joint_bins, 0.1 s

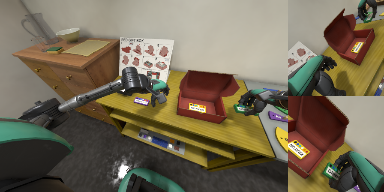R joints 37 53 -22 113 45 -74 24, 554 -266 833, 2 0 -100, 99 15 2, 34, tips 15 21 124, 21 70 125, 4 71 125, -13 70 122, -27 68 109. L joints 49 53 -45 133 40 -74 40, 470 100 860, 10 -6 -99, -91 41 -11, 75, tips 15 -2 124, 21 -92 126, 4 -91 126, -12 -92 122, -27 -93 107. Torso joints 180. Base. Camera 169 33 1222, 60 30 -74, 37 -92 -8

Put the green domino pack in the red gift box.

127 126 124 137 122 124 134 52 128 128 128 128 128 128 128 128 128 128 128 128 128 128 128 128 128 128 128 128 128 128 199 128 128 128 128 128 128 128 128 128 128 128 128 128 128 128 128 128 128 128
